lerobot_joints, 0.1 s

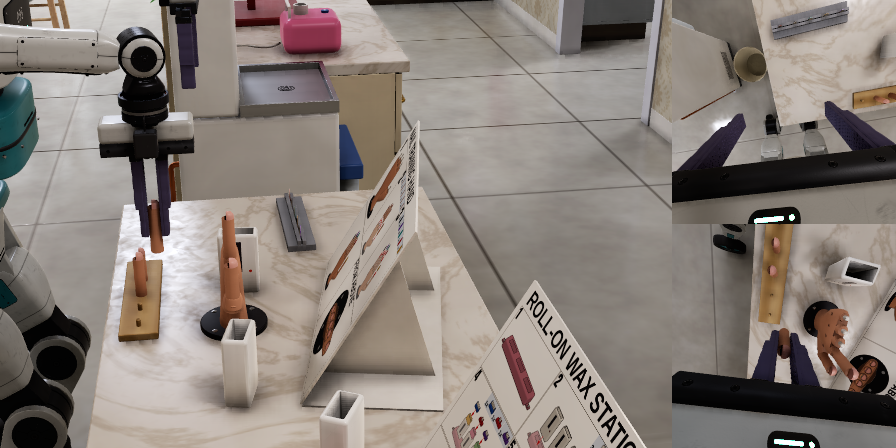R joints -22 111 18 99 -71 82 -77, 403 -468 178, 0 0 -100, 100 4 0, 17. L joints 116 10 -94 81 115 -94 72, 440 -4 276, 0 0 -100, 0 -100 0, 128. Torso joints 347. Base. Camera 559 -1841 802, 7 91 -42, 100 -8 -1
{"right_j1.pos": -22.0, "right_j2.pos": 111.2, "right_j3.pos": 17.9, "right_j4.pos": 99.4, "right_j5.pos": -71.5, "right_j6.pos": 81.8, "right_j7.pos": -77.0, "right_grip.pos": 14, "left_j1.pos": 115.7, "left_j2.pos": 9.6, "left_j3.pos": -94.1, "left_j4.pos": 81.2, "left_j5.pos": 115.0, "left_j6.pos": -94.2, "left_j7.pos": 71.7, "left_grip.pos": 100, "t1.pos": 346.9, "forward.pos": 0.0, "left.pos": 0.0, "turn_left.pos": 0.0}

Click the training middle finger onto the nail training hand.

{"right_j1.pos": -28.6, "right_j2.pos": 120.0, "right_j3.pos": 23.7, "right_j4.pos": 88.9, "right_j5.pos": -63.7, "right_j6.pos": 82.8, "right_j7.pos": -81.6, "right_grip.pos": 0, "left_j1.pos": 115.7, "left_j2.pos": 9.6, "left_j3.pos": -94.1, "left_j4.pos": 81.2, "left_j5.pos": 115.0, "left_j6.pos": -94.2, "left_j7.pos": 71.6, "left_grip.pos": 100, "t1.pos": 346.8, "forward.pos": -0.1, "left.pos": 0.0, "turn_left.pos": 0.0}
